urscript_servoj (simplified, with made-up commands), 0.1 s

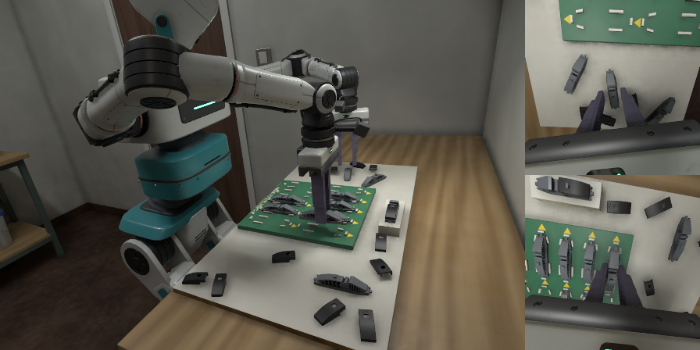R joints 109 21 -116 90 -71 72 63, 488 -96 70, 0 0 -100, -3 -100 0, 22. L joints 101 51 -105 101 95 -82 -33, 470 260 64, 0 0 -100, -99 -15 0, 34. Torso joints 302. Base. Camera 667 -684 426, -44 82 -37, 89 43 -12
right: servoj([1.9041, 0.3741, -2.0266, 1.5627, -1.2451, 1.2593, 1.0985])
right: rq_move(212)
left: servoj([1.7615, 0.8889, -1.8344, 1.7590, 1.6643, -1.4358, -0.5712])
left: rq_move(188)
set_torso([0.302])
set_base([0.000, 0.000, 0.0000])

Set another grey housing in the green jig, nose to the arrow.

right: servoj([1.8899, 0.3710, -2.0327, 1.5589, -1.2555, 1.2474, 1.0986])
right: rq_move(255)
left: servoj([1.7430, 0.8867, -1.8391, 1.7581, 1.6499, -1.4189, -0.5674])
set_base([0.000, 0.000, 0.0003])
